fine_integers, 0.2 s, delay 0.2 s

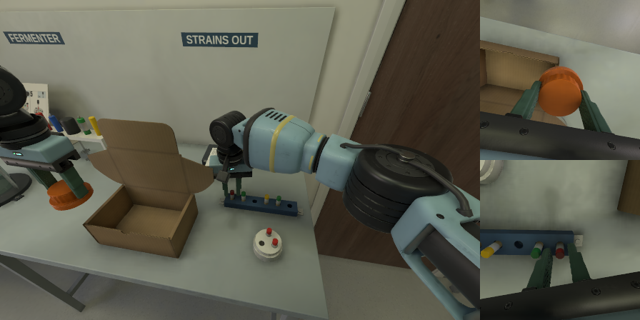R 609 25 873, 1 0 -100, -8 100 -1, 25. L 493 367 997, 0 1 -100, 18 98 1, 57. Base. Head 0 36. Camera 219 0 1274, 81 0 -59, 0 -100 0
60869,2500,87345,-1202,31293,-76,2494,49344,36684,99700,2869,31260,86,5684,0,0,0,25,6290

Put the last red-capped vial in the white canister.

60869,2500,87345,-1203,31286,-82,1799,49337,36678,99710,2869,31259,87,4380,0,-2,-3,32,6291
